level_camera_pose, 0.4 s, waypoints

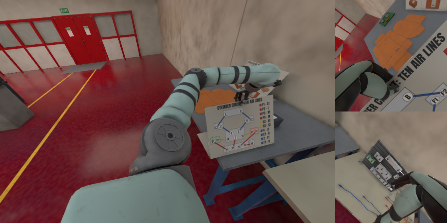R 425 -6 -187, 0 100 0, 98 0 21, 81, tips 13 -10 103, 18 89 104, 3 90 105. L 377 377 512, 3 99 -17, 20 -17 -96, 0, tips 13 -39 103, 18 -49 105, 4 -50 104. Base. Head 78 37. Camera 632, -5 61 79, 100 8 0
R606498203500600500598500521081t500500500i500500500m500500500 L594594378503599483520483404000t500500500i500500500m500500500 B500500500 E500500

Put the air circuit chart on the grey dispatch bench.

L594594378503598483519483403004t500503500i500498500m500498500 B500501500 E495499
